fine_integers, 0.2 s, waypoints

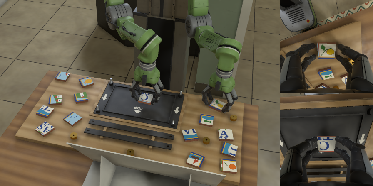R 414 66 63, 0 -1 -100, -3 100 -1, 45, tips 18 -30 146, 18 31 146, -18 30 146, -18 -31 146. L 339 337 33, 0 0 -100, 31 95 0, 58, tips 18 36 146, 18 -37 147, -18 -37 147, -18 37 147. Base. Camera 1417 335 1004, -72 -21 -66, -29 96 1
41370,6602,6322,426,-31396,186,4478,1843,-2996,14626,1842,3082,14619,-1842,3023,14633,-1842,-3063,14607,33871,33724,3326,4933,30992,22,5785,1842,3644,14620,1842,-3742,14693,-1842,-3711,14705,-1842,3670,14652,0,0,0

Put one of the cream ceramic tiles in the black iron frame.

41332,9514,5722,646,-31424,37,2959,1843,-1839,14330,1842,1521,14218,-1842,1461,14231,-1842,-1508,14204,33837,33678,3030,4768,31045,-57,5858,1843,3663,14621,1842,-3826,14711,-1842,-3715,14608,-1842,3625,14668,74,-63,5
